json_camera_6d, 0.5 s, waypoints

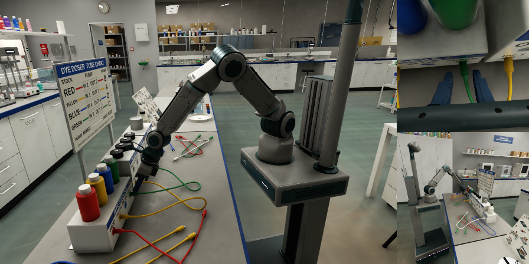R -238 212 911, -43 84 32, 0 -35 94, 31. Base. Camera 599, -3 -94 -35
{"arm": {"position": [-0.238, 0.212, 0.911], "rotation": [-0.902, -0.403, -0.155, -0.003, -0.352, 0.936], "gripper": 0.031}, "base": [0.000, 0.000, 0.000]}

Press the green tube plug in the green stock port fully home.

{"arm": {"position": [-0.250, 0.238, 0.923], "rotation": [-0.896, -0.414, -0.162, -0.005, -0.355, 0.935], "gripper": 0.031}, "base": [0.000, 0.000, 0.000]}
